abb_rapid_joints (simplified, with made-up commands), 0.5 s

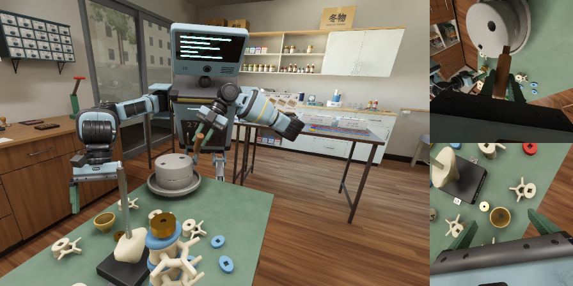R joints 117 32 -80 63 -104 73 16, 730 -258 88, 35 9 -93, 25 -97 0, 110. L joints 113 26 -61 114 -107 85 -110, 509 2 217, 33 -47 -82, 29 87 -39, 26. Torso joints 304. Base. Camera 1183 54 449, -94 1 -33, -1 100 4
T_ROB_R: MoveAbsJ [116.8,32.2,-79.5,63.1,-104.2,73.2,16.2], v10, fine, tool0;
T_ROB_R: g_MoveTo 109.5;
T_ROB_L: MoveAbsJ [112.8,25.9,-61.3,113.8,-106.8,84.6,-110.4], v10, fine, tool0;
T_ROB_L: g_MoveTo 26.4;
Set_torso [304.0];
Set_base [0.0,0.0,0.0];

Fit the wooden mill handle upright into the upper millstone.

T_ROB_R: g_MoveTo 110.0;
T_ROB_L: MoveAbsJ [113.5,19.9,-66.8,114.1,-118.1,77.4,-122.3], v150, fine, tool0;
T_ROB_L: g_MoveTo 0.0;
